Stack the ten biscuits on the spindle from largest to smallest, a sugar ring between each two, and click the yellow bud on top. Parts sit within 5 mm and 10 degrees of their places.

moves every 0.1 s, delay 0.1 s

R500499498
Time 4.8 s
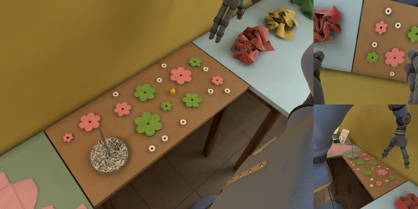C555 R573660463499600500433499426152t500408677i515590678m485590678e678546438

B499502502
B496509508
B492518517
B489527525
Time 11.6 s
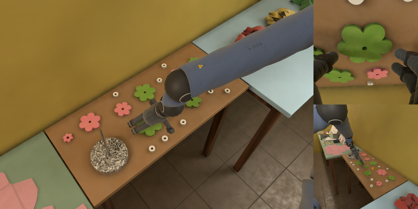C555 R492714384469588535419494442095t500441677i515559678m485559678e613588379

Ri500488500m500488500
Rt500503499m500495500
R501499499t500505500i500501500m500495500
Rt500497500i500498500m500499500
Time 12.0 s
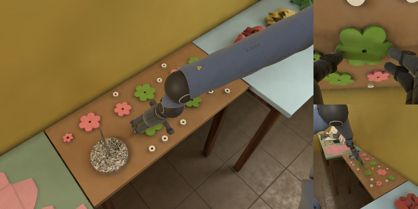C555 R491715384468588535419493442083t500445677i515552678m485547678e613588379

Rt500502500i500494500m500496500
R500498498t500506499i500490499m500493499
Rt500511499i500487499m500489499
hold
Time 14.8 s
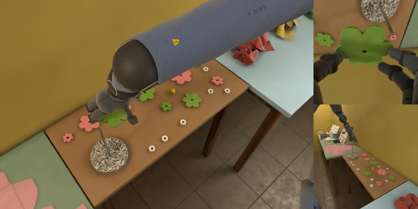C555 R464657358470588536416494446076t500446677i515553678m485536677e584547360

R480501473
R487505482
R494508491
R499505497
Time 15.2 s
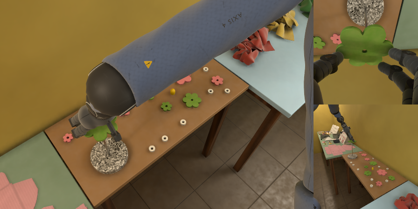C555 R456659349471588537416494447076t500446677i515553678m485536677e574543356

hold
R501498498
hold
hold
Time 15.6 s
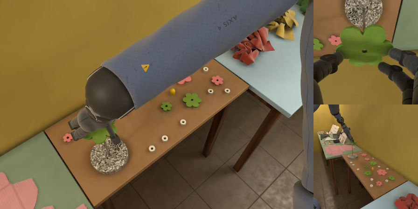C555 R456660348470588536416493446076t500446677i515553678m485536677e573543357

hold
R500503499
R500506499
R500507499
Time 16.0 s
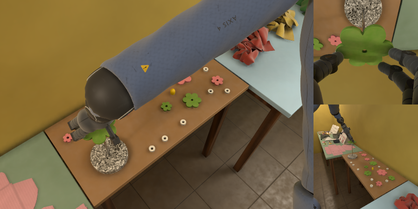C555 R456662348470588536416494446076t500446677i515553678m485536677e572544357

R500506499
R501505498
R501505498
R501507498
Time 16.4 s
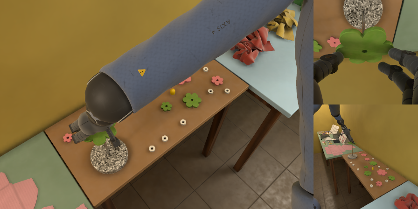C555 R456665348470588536416494446076t500446677i515553678m485536677e571545358

R501509499
R501513499
R501518499
R501525499t500512499i500487499m500499500
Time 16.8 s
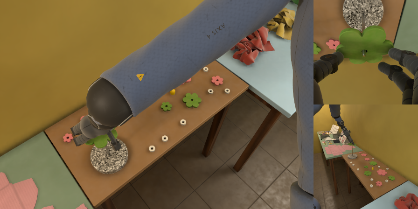C555 R455670348470588536416494446065t500453676i515544677m485536677e568547360

R501532499t500500501i500502501m500509501
R501525498
R501511498t500496501m500508501
hold
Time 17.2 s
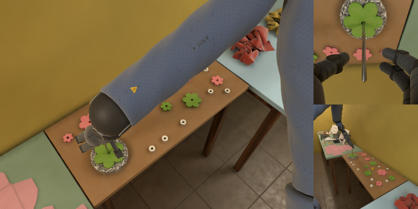C555 R455682348470588536416494446065t500455677i515542678m485542678e563552362

R502497499
R501495499
R500489499
R500480499
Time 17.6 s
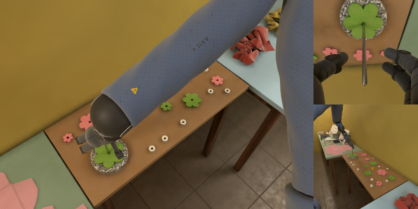C555 R455681348470588536416493446067t500455677i515543678m485544678e564551362

R501470499
R501464499
R500463498
R500468499
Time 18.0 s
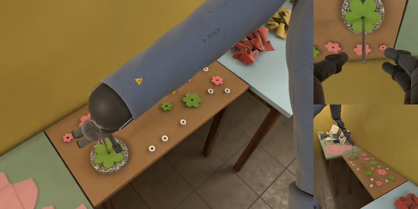C555 R456668348470588536416493446067t500455677i515544678m485544678e571546359

R500477499
R501486499
R501493499
hold
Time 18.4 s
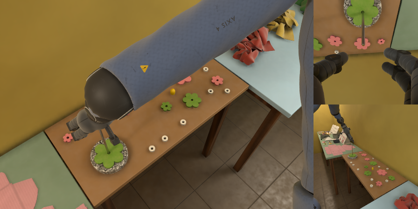C555 R455660348470588536416493446067t500455677i515544678m485544678e573544357

hold
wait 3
R502498499
hold
hold
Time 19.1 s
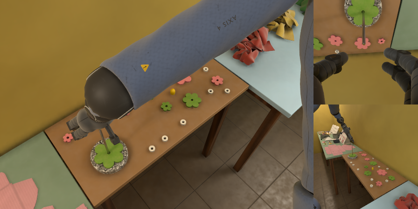C555 R456660348470588536416493446067t500455677i515544678m485544678e573544357

hold
Rt500498500i500502500m500502500
Rt500488503i500513503m500512503
Rt500469504i500526503m500528503
Rt500461501i500540500m500535501
Rt500466497i500531498m500531498
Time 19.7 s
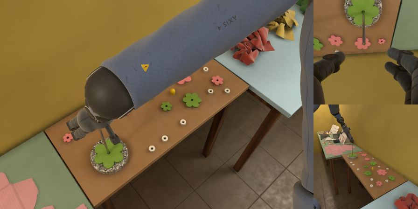C555 R456660348470588536416493446104t500435681i515561681m485562682e573544357

Rt500483496
Rt500491497i500510497m500512497
Ri500506499m500507498
hold
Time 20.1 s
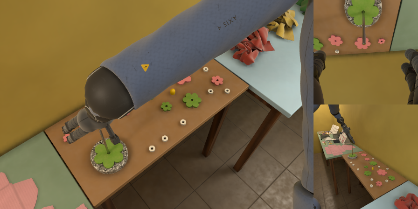C555 R456660348470588536416493446152t500410677i515587678m485587679e573544357

Rt500498500i500502500
R501496499t500508500i500491500m500492500
R501489500t500513500i500488500m500488500
R500485506i500489500m500488500
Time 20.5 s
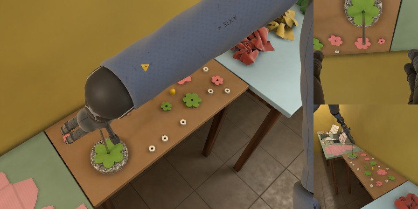C555 R456659349470588536416494446151t500412677i515585679m485586678e574543357

R500488516500499500500t500509499i500490499m500489499
R500499526499498500500t500507500i500489500m500489500
R499511533499497501500t500507500i500489500m500488500
R499519535499496501500t500507500i500488500m500488500
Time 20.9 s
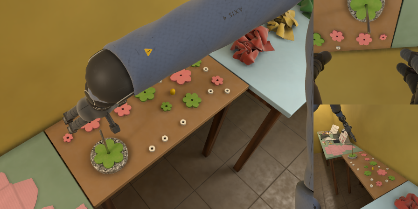C555 R455657357469589534417493445124t500425677i515571678m485571678e580550362

R500523534499495501500t500507500i500489500m500488500
R500524533499495501500t500507500i500489500m500488500
R499524532499495502500t500508500i500488500m500488500
R499525532499495502500t500508500i500488500m500488500
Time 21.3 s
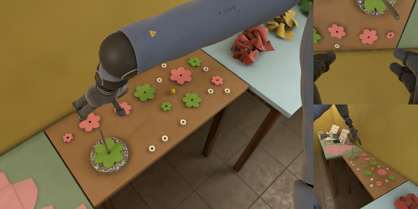C555 R455668373466589530422491439102t500433677i515558678m485557678e587565372

R500525532499495501500t500509500i500488498m500488495e512534517
R500525532499495501500t500509499i500488491m500488489e511531515
R499524532499495501500t500510500i500488486m500487483
R500524532499496501500t500509500i500488484m500489486
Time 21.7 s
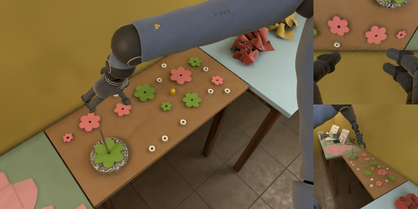C555 R454680387463590524427488433076t500443676i515542673m485541671e591578378

R500525531499496501500t500512493i500489489m500489492
R499525532499495502500t500512489i500490495m500490498
R499525532499495502500t500512485i500492499m500495500
R500524532499495501500t500512488m500496500
